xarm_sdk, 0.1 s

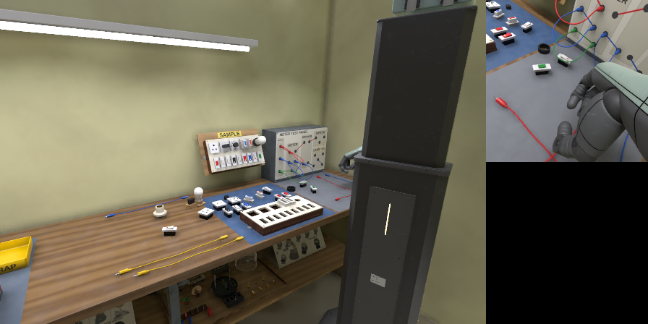R 370 298 105, -33 -11 -94, -8 99 -9, 13, tips 22 34 129, 23 80 131, 8 52 89, -13 48 80. Base. Camera -1071 -144 551, 74 62 -26, 65 -76 0
arm.set_servo_cartesian([369.8, 297.5, 104.9, -174.4, -19.4, -177.2])
arm.set_gripper_position(98)
arm.move_thumb(22.2, 33.6, 129.0)
arm.move_index(23.4, 79.7, 130.7)
arm.move_middle(8.1, 52.2, 89.1)
arm.move_ring(-13.3, 48.2, 79.8)
base.move(0.0, 0.0, 0.0)

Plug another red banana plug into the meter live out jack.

arm.set_servo_cartesian([381.5, 258.9, 79.9, -177.7, -18.6, -161.9])
arm.set_gripper_position(99)
arm.move_thumb(22.3, 33.4, 129.0)
arm.move_index(23.4, 79.2, 130.6)
arm.move_middle(8.1, 52.2, 89.0)
arm.move_ring(-13.3, 48.2, 79.9)
base.move(0.1, 0.0, 0.0)
